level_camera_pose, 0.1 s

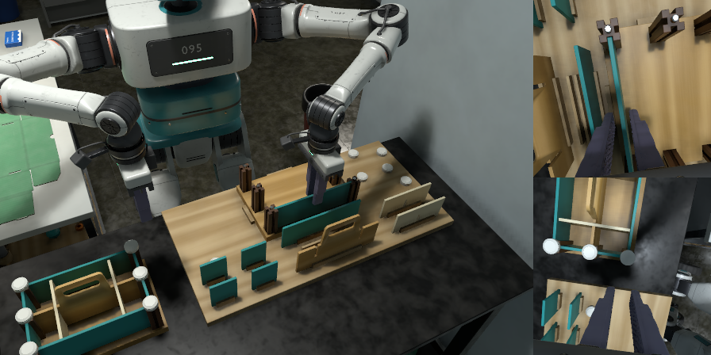R -242 769 635, 0 100 0, -43 0 90, 22. L 140 868 775, 0 100 0, -43 0 90, 22. Base. Camera 986, 2 72 69, 100 -2 0
R439692409500600500457500590022 L535717444500600500457500590022 B500500500

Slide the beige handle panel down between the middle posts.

L537707440500600500457500590025
